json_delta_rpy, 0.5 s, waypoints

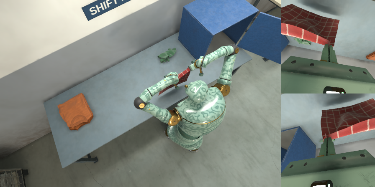R 375 -131 374, 41 1 -91, -1 100 1, 2. L 375 124 378, 40 -1 -92, -1 100 -2, 2. Base. Camera -107 479 1547, 39 -9 -92, -47 -87 -11

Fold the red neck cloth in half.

{"right": {"position": {"x": -11.6, "y": -0.9, "z": -35.3}, "grip": 0.00}, "left": {"position": {"x": -11.8, "y": -0.5, "z": -34.9}, "rotation": {"roll": 0.0, "pitch": 0.2, "yaw": 0.3}, "grip": 0.00}, "base": {"forward": -0.2, "left": -0.6, "turn_left": 0.0}}
